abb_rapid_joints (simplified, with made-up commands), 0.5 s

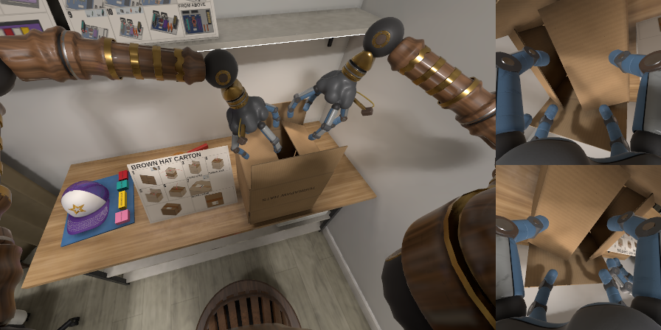R joints 73 82 -72 115 102 -90 -34, 607 -331 445, 12 37 -92, 20 90 39, 131, tips 0 -77 179, 75 0 179, 0 74 179, -75 0 179. L joints 23 107 -96 111 102 -54 27, 583 -151 410, 6 -40 -91, -49 78 -38, 133, tips 0 78 179, 75 0 179, 0 -75 179, -75 0 178. Torso joints 419. Base. Camera 111 -17 877, 61 -11 -78, -18 -98 0
T_ROB_R: MoveAbsJ [73.3,82.4,-72.0,115.3,101.9,-89.6,-33.9], v10, fine, tool0;
T_ROB_R: g_MoveTo 131.0;
T_ROB_R: Set_thumb [0.0,-76.6,178.8];
T_ROB_R: Set_index [74.9,-0.1,178.9];
T_ROB_R: Set_middle [0.4,74.0,178.8];
T_ROB_R: Set_ring [-75.4,-0.1,179.0];
T_ROB_L: MoveAbsJ [22.7,107.1,-96.2,111.1,101.6,-54.1,27.2], v10, fine, tool0;
T_ROB_L: g_MoveTo 133.1;
T_ROB_L: Set_thumb [0.0,78.0,178.7];
T_ROB_L: Set_index [74.7,0.1,178.9];
T_ROB_L: Set_middle [-0.4,-74.7,178.7];
T_ROB_L: Set_ring [-75.3,0.0,178.3];
Set_torso [419.1];
Set_base [0.0,0.0,0.0];

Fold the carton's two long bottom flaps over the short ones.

T_ROB_R: MoveAbsJ [64.2,88.4,-70.9,115.6,91.4,-88.5,-57.1], v200, fine, tool0;
T_ROB_R: g_MoveTo 129.6;
T_ROB_R: Set_thumb [0.0,-74.4,178.8];
T_ROB_R: Set_index [74.7,-0.4,178.5];
T_ROB_R: Set_middle [0.3,74.4,178.8];
T_ROB_R: Set_ring [-74.8,0.3,179.0];
T_ROB_L: MoveAbsJ [20.2,108.6,-85.3,113.3,102.3,-71.5,10.4], v200, fine, tool0;
T_ROB_L: g_MoveTo 130.2;
T_ROB_L: Set_thumb [0.0,74.8,178.7];
T_ROB_L: Set_index [74.1,0.2,178.9];
T_ROB_L: Set_middle [-0.3,-75.3,179.0];
T_ROB_L: Set_ring [-75.7,-0.1,178.3];
Set_torso [417.6];
